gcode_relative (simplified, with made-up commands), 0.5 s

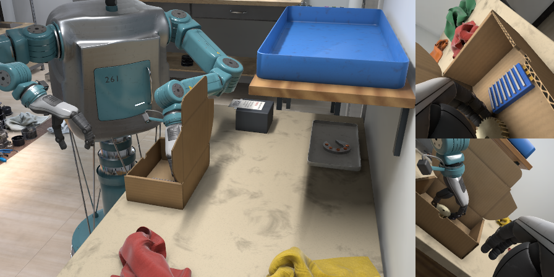R 473 -266 134, 20 15 -97, 78 57 25, 71, tips 15 4 125, 21 89 126, 4 90 125. L 586 -25 19, 12 19 -97, -86 51 0, 49, tips 16 -14 124, 21 -77 125, 4 -80 125. Base. Camera 1494 -510 621, -76 48 -43, 53 85 -1

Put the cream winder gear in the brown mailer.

T1 G91 G1 X0.0 Y0.0 Z0.0 A0.0 B0.0 C0.0 S70.7
T2 G91 G1 X-8.1 Y-6.7 Z48.1 A0.0 B0.0 C0.0 S56.8
T2 M100 (thumb) -0.2 12.2 1.0
T2 M100 (index) 0.1 -9.7 0.5
T2 M100 (middle) 0.0 -6.7 0.3
